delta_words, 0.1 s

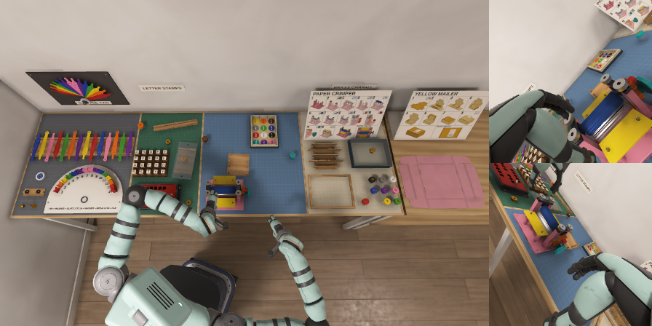R 133 1223 164, 0 100 0, -32 0 95, 69, tips 13 -1 105, 20 80 105, 5 80 105. L -134 1226 288, 0 98 21, -3 21 -98, 61, tips 13 -3 105, 20 -76 106, 5 -76 106. Base. Camera 1420, 0 93 37, 100 0 0

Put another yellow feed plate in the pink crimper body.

R right 0t500500500i500500500m500500500 L left 27 up 30 near 17 tipaway 0 open 1t500500500i500500500m500500500 B500500500
